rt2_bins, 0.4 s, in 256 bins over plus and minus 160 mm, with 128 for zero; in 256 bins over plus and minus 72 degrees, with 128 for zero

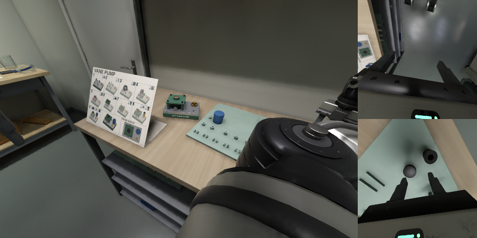R -127 -715 98, 1 1 -100, -93 38 -1, 54. L 402 39 288, 0 0 -100, 0 100 0, 110. Base. Head -52 36. Camera 94 -69 437, 50 -64 -59, -79 -62 0

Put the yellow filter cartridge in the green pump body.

0 90 115 123 128 128 113 130 128 128 128 128 128 128 0 128 128 128 128 128
